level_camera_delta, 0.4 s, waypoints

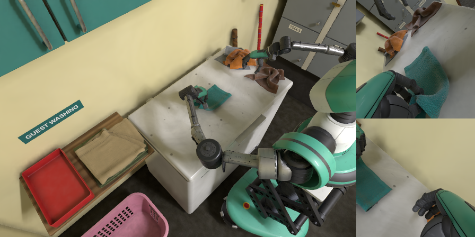R 365 905 938, -13 99 -6, -83 -8 56, 55, tips 15 12 124, 21 82 125, 4 82 125, -13 82 121, -28 84 109. L 82 996 786, -5 99 14, -69 6 -72, 0, tips 18 -47 121, 31 -56 125, 4 -57 125, -13 -52 122, -28 -54 109. Base. Camera 1906, -3 83 56, 100 4 0

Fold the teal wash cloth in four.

R500500500500500500499t500500500i500500500m500499500r500500500l500499500 L501496501500500500500t504468480i490518491m502512494r500499500l500499500 B500500500
